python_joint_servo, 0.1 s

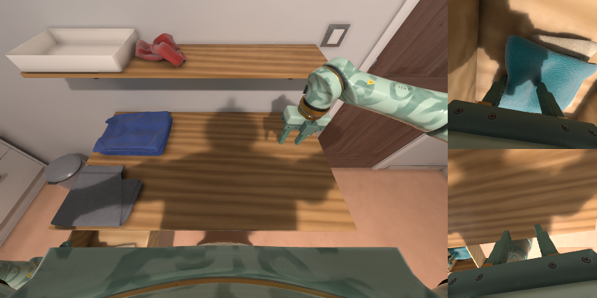R joints 78 50 -81 109 -130 104 25, 431 -212 1072, 1 9 -100, 2 -100 -9, 45. L joints 20 59 -112 54 10 14 -95, 81 541 666, 0 -9 -100, 2 -100 9, 55. Torso joints 452. Base. Head 0 54. Camera 106 0 1479, 58 0 -81, 0 -100 0
right.servo_j([1.357, 0.872, -1.408, 1.908, -2.272, 1.818, 0.432])
right.gripper.move(0.045)
left.servo_j([0.345, 1.038, -1.954, 0.944, 0.169, 0.253, -1.658])
left.gripper.move(0.055)
torso.move(0.452)
base.move(0.000, 0.000, 0.000)
head.move(-0.001, 0.950)

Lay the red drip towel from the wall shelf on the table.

left.servo_j([0.368, 1.096, -1.956, 1.035, 0.175, 0.163, -1.638])
